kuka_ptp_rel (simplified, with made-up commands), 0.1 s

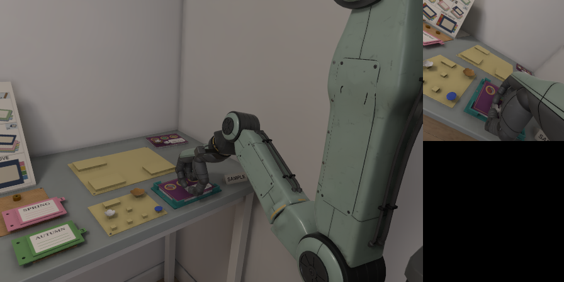R joints 13 -11 125 14 -77 -9, 486 -17 21, 3 13 -99, 100 -1 3, 5, tips 22 38 128, 24 72 130, 8 53 83, -13 49 73. Torso joints 685. Base. Camera -110 393 461, 72 -58 -37, -60 -80 8

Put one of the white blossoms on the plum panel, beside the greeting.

GRIP(2.5)
